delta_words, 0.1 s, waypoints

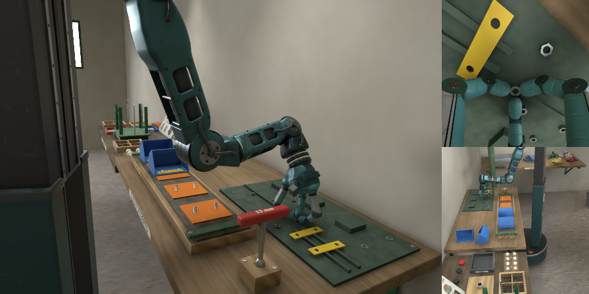R 221 378 688, 0 100 0, -55 0 84, 17, tips 0 -17 136, 14 8 136, -15 9 136. Base. Camera 1242, 1 26 97, 100 -4 0

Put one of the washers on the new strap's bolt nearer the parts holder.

R down 1 ccw 1 open 1t500500500i500500500m501500500 B500500500
